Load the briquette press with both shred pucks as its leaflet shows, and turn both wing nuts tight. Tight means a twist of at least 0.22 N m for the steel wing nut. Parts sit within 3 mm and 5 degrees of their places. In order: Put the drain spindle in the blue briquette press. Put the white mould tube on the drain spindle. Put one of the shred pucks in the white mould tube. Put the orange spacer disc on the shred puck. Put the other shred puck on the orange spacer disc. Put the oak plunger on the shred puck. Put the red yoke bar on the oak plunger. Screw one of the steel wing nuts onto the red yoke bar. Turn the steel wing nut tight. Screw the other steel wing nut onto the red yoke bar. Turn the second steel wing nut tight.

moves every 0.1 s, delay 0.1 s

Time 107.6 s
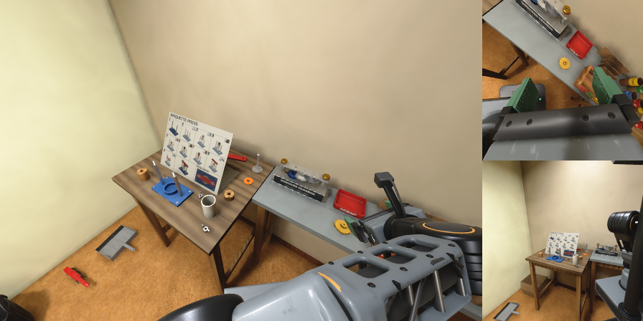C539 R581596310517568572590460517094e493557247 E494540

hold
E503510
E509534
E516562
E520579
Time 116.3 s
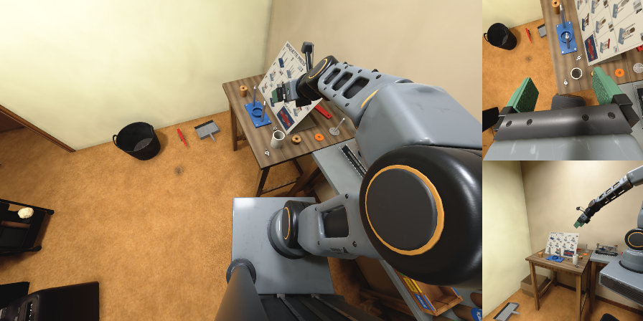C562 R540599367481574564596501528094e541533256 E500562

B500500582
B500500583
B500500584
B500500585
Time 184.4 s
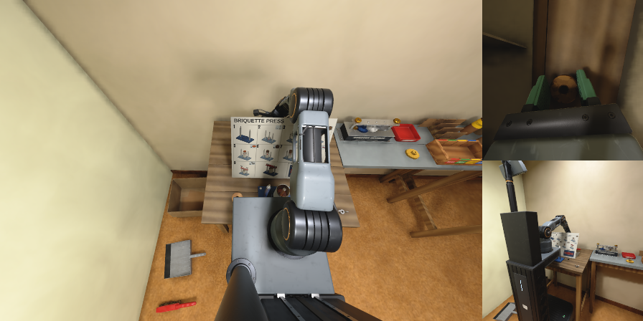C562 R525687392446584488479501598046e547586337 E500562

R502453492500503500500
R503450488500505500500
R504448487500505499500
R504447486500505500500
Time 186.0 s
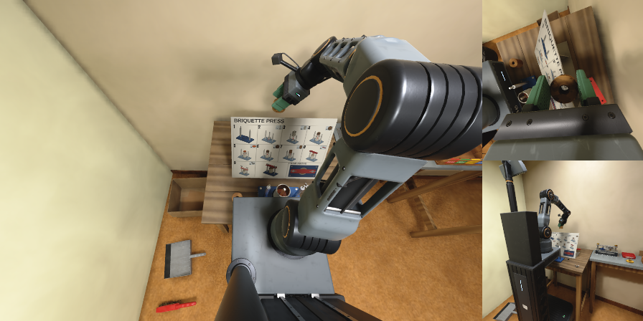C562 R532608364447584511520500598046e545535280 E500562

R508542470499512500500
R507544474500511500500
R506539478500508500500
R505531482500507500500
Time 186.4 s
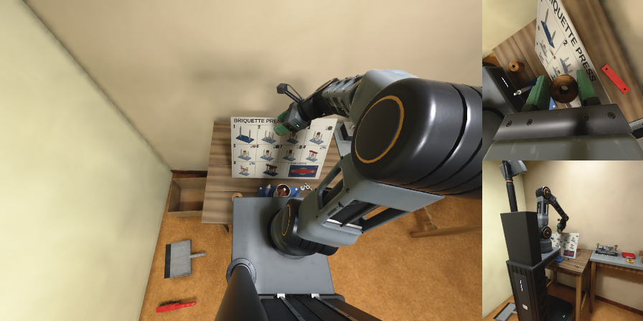C562 R535624350449583521538500592046e544534273 E500562

R502517490
R501505496
hold
hold
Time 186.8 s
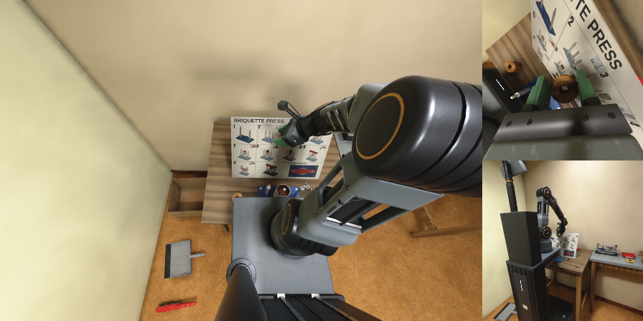C562 R537633345450583524544500590046e545534273 E500562

hold
hold
B497500500
B486500500
B472500500
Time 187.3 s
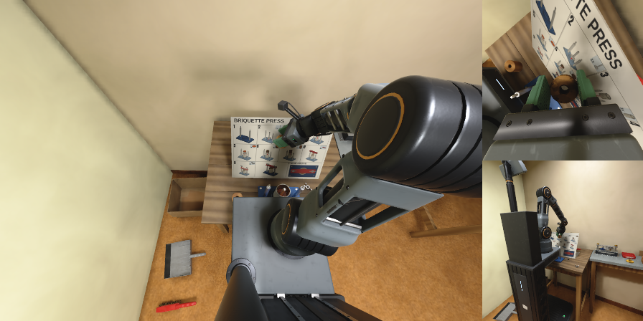C562 R537633345450583524544500590046e545534273 E500562

B459500501
B450500501
B444500501
B442500501
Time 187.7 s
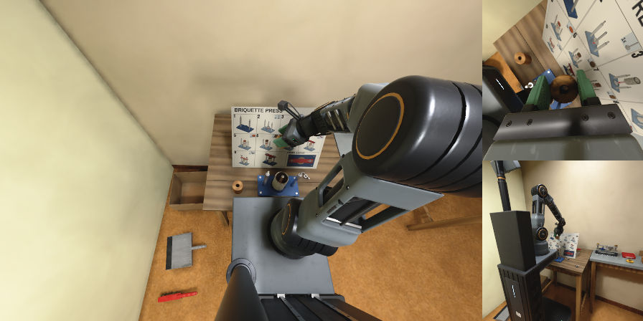C562 R537633345450583524544500590046e545534273 E500562

B445500501
B453500501
B464500500
B477500500
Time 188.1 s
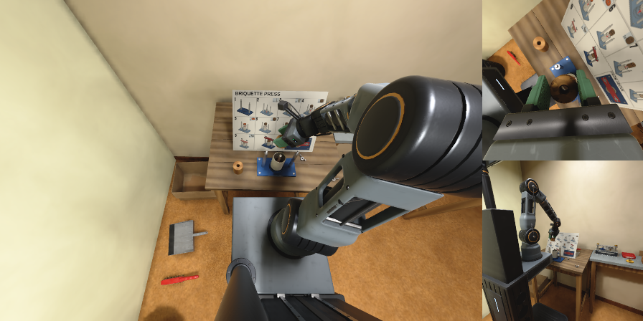C562 R537633345450583524544500590046e545534274 E500562

B490500500
hold
hold
hold
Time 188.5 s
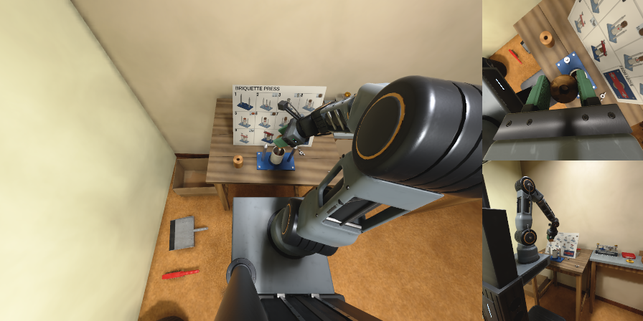C562 R537633345450583524544500590046e545534273 E500562

R501502500
R504515507
R507528514
R508533516
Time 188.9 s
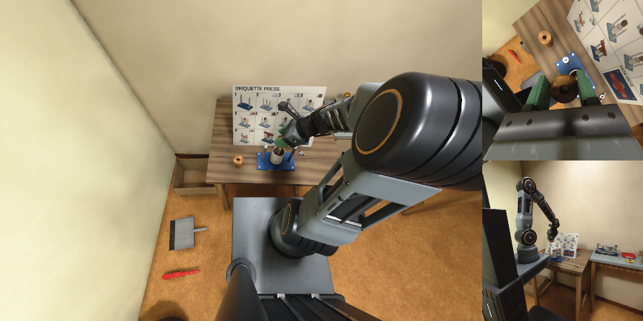C562 R538636346450583524544500590046e546534277 E500562

R507532514
R505525508
R502518503
R501509500
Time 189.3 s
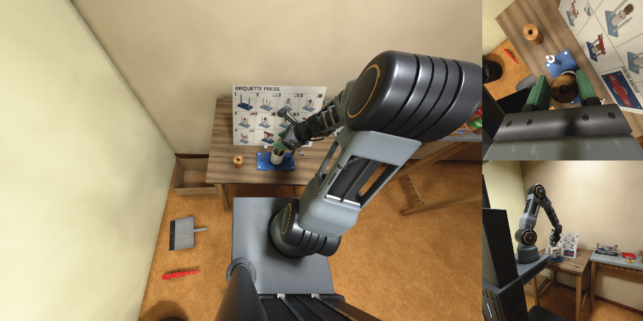C562 R540649352450583524544500590046e551539292 E500562

R500502500
hold
hold
hold
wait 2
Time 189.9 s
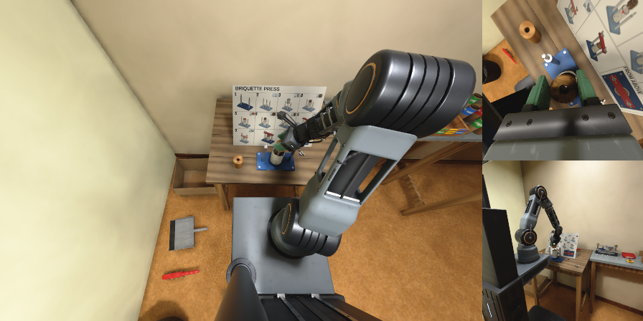C562 R541652352450583524544500590046e551540295 E500562

R501507501
R502514502499500500500
R502519501
R500521500
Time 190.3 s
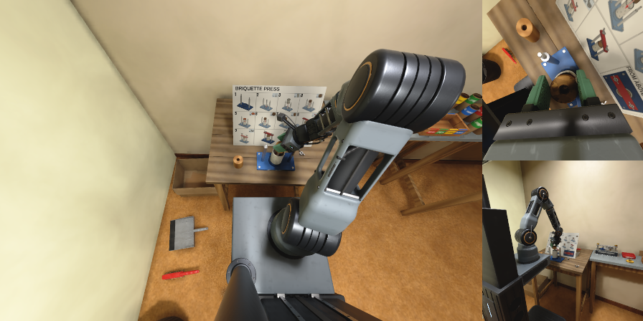C562 R541656353450583524544501590046e552542297 E500562

R500520499
R500516500
R500509500
hold
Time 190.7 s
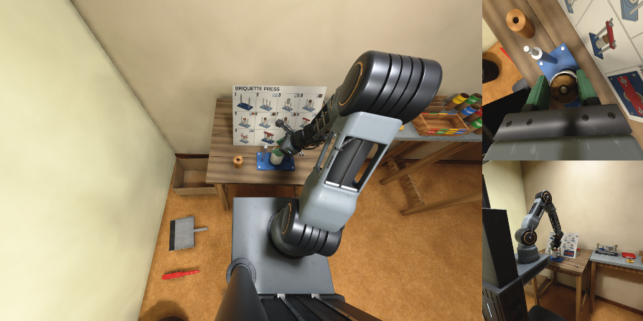C562 R541664353450583524544501590046e554546305 E500562

hold
hold
R500500500500500500512
hold
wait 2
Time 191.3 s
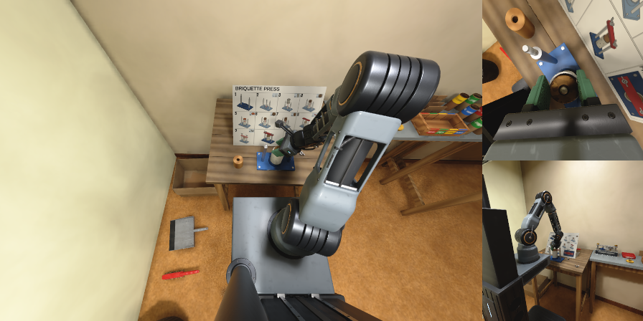C562 R541664353450583524544501590047e555546305 E500562

hold
hold
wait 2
R497483500500501499514
R491467499
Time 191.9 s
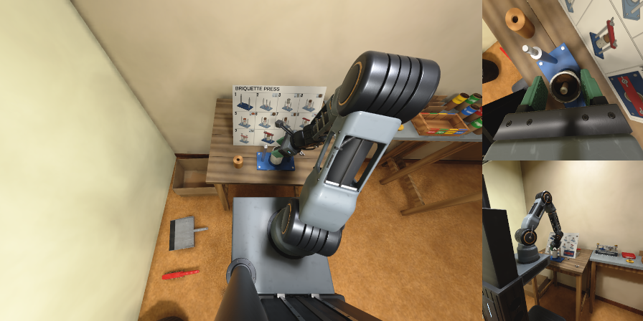C562 R541663353450584524544501590058e555546305 E500562

R475466497499503498500
R460474498498505497500
R451483498498505497500
R450491497498505497500
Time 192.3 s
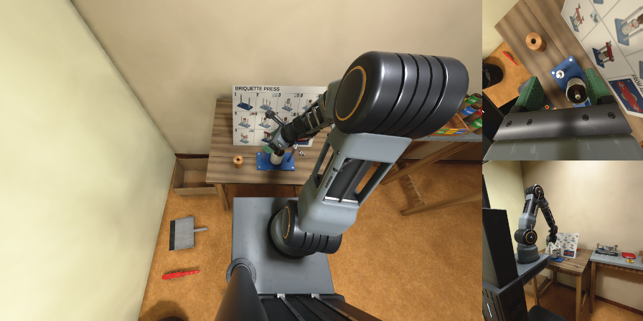C562 R528650352455586525549500587072e546538292 E500562

R452506496498505497500
R454520497499505497500
R457531498499505497500
R462535497498505497500
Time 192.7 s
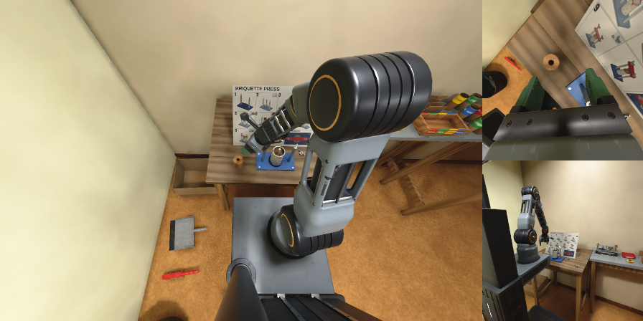C562 R506654351461588526556500583072e537538291 E500562

R471533497498503498500
R481528498499502499500
R491521499
R498515499
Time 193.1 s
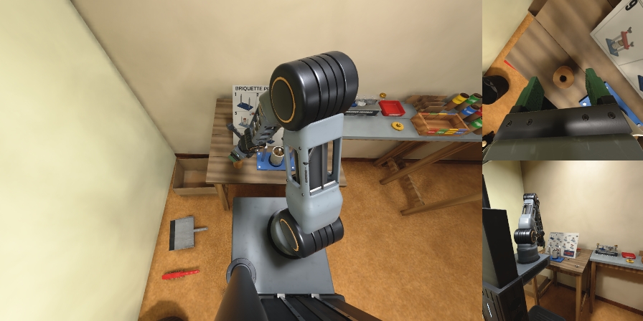C562 R494668350465590526560500580072e526545303 E500562

R501507500
hold
hold
hold
hold
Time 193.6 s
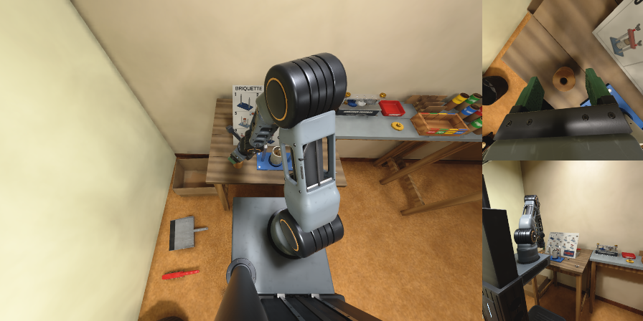C562 R494671350465590526560500580072e524548306 E500562

R499509500
R498517500
R498520500
R499519499
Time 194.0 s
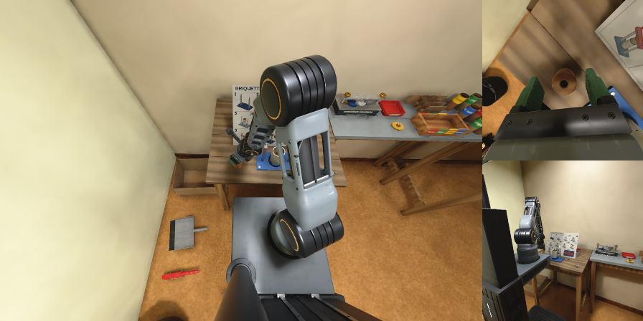C562 R494675350465590526560500580072e523550309 E500562

R499517499
R500513500
R500506500
hold
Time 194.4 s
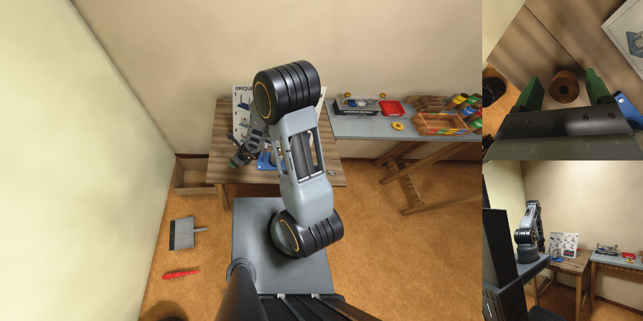C562 R494682350465590526560500580072e520556314 E500562

R500500499
hold
hold
R500500500500500500468
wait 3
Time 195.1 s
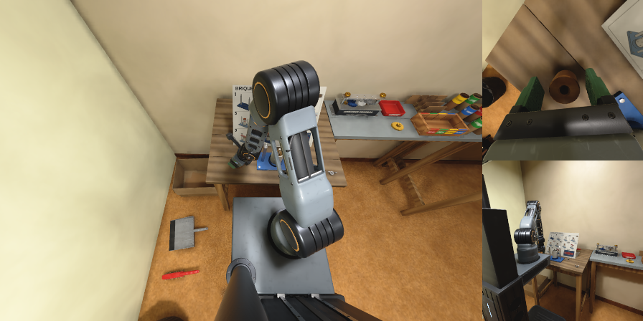C562 R493682349465590526560500580072e520556314 E500562

hold
hold
hold
hold
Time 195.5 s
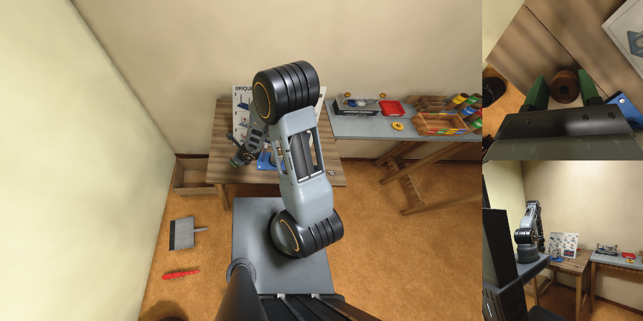C562 R493682350465590526560500580047e520556314 E500562

hold
R500500500500500500492
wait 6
R503483501
R507465501
R514459501500502500500
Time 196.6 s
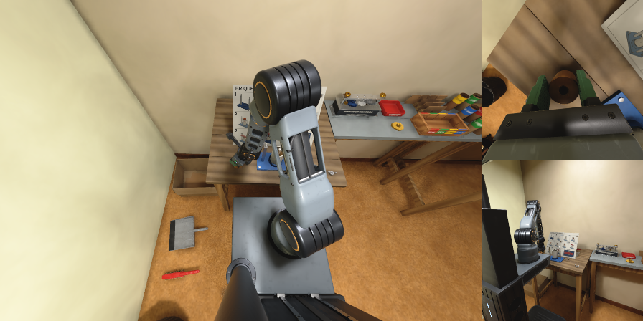C562 R494679349465590526560500580047e521554312 E500562

R519461502500503500500
R519464504500503500500
R518466503500503500500
R519465502500503500500
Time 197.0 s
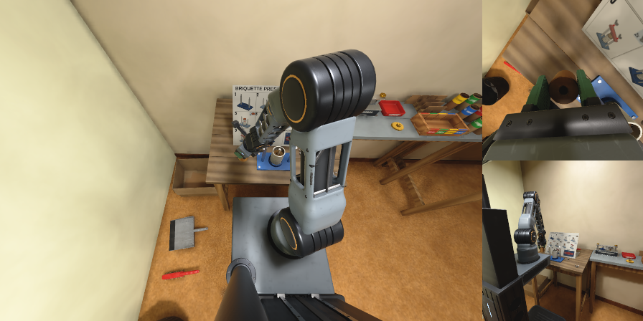C562 R501662350466590527562500578047e530542299 E500562

R521462503500503500500
R524458504500503500500
R528458504500504500500
R537467504500505500500
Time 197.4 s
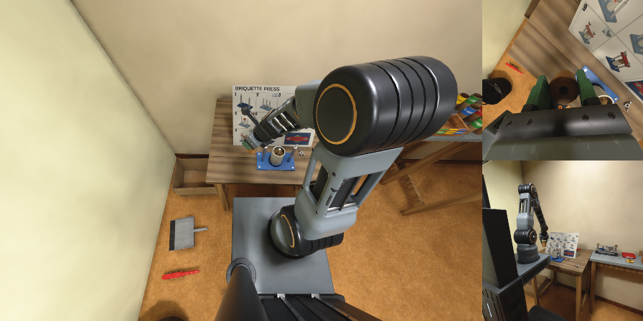C562 R511645351467590529566500575047e538535283 E500562

R546479505500506500500
R550494505499507500500
R549509505499507500500
R539522504500506499500
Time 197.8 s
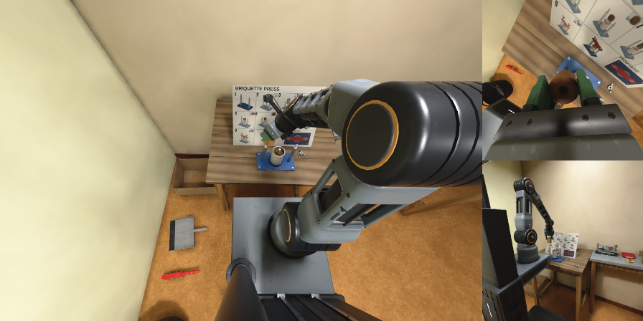C562 R530635353469590532572500569047e542534274 E500562

R526528503500504499500
R513526501
R504519500
R501510499
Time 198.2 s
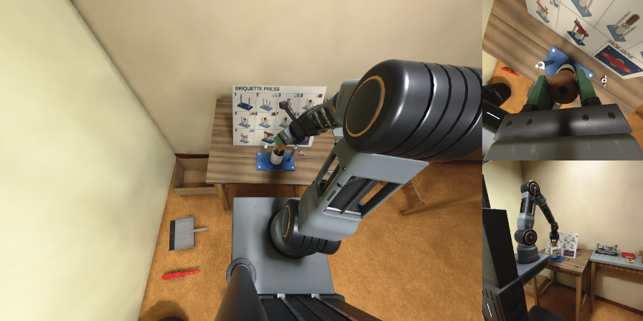C562 R542645354472590533576500565047e546536284 E500562

hold
R500500500
hold
hold
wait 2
